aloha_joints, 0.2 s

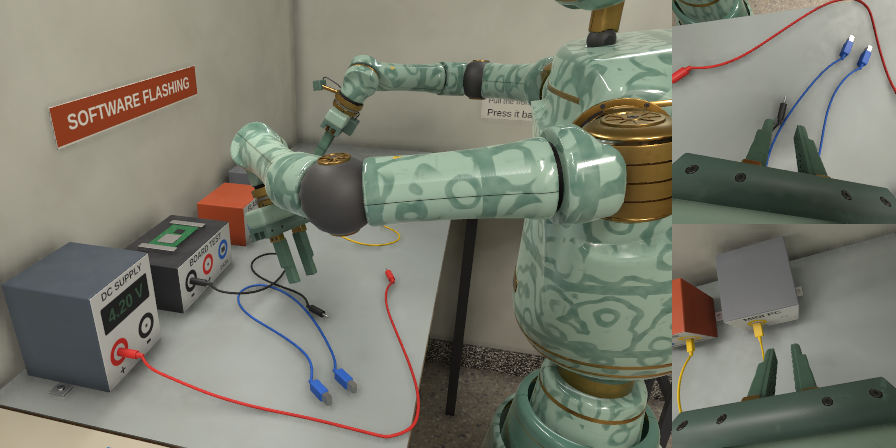R joints 85 61 -73 97 -138 84 13, 611 -359 127, 49 1 -87, 0 -100 -1, 20. L joints 92 14 -90 68 -140 141 155, 502 118 70, -39 22 -90, 45 89 2, 28. Torso joints 269. Base. Camera 244 851 511, 24 -88 -42, -97 -26 0
[1.607, 0.245, -1.564, 1.191, -2.447, 2.461, 2.698, 0.26, 1.487, 1.064, -1.272, 1.698, -2.406, 1.462, 0.227, 0.18, 0.269, 0.000, 0.000, 0.000]

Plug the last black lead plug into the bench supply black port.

[1.569, 0.315, -1.545, 1.336, -2.458, 2.452, 2.765, 0.22, 1.487, 1.064, -1.272, 1.699, -2.406, 1.463, 0.227, 0.18, 0.269, 0.000, 0.000, 0.000]
